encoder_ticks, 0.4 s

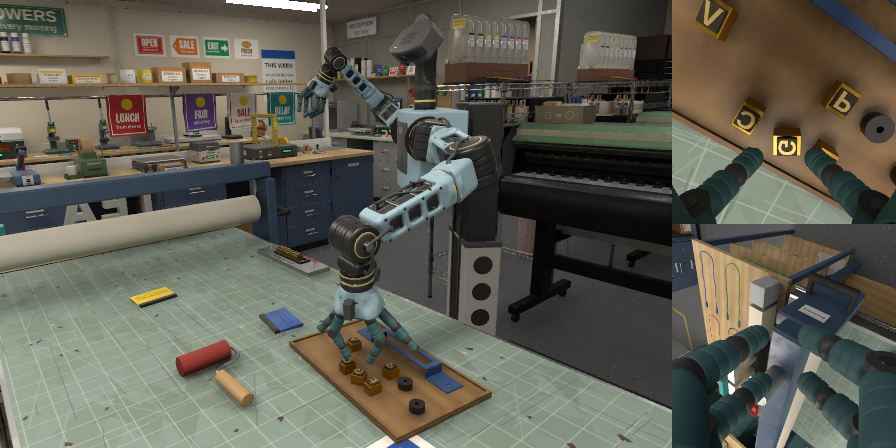R joints 148 80 -103 116 87 -107 -113, 420 -400 455, 52 -24 -82, -63 54 -56, 18, tips 19 -17 131, 19 17 131, -19 17 131, -19 -17 131. L joints 99 100 -117 70 101 -79 -58, 277 650 66, -6 -14 -99, -90 44 -1, 112, tips 19 92 115, 19 -92 115, -19 -23 132, -19 23 132. Torso joints 725. Base. Camera 318 1441 514, 0 -97 -26, -100 1 -3
3731,2964,879,3370,3043,829,762,18,19,-17,131,19,17,131,-19,17,131,-19,-17,131,3169,3180,713,2844,3194,1153,1389,112,19,92,115,19,-92,115,-19,-23,132,-19,23,132,725,0,0,2048

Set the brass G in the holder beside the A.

3731,2964,879,3370,3043,829,762,18,19,-17,131,19,17,132,-19,17,132,-19,-16,130,3166,3180,710,2843,3190,1161,1388,112,19,92,116,19,-92,115,-19,-23,132,-19,23,131,725,0,0,2048
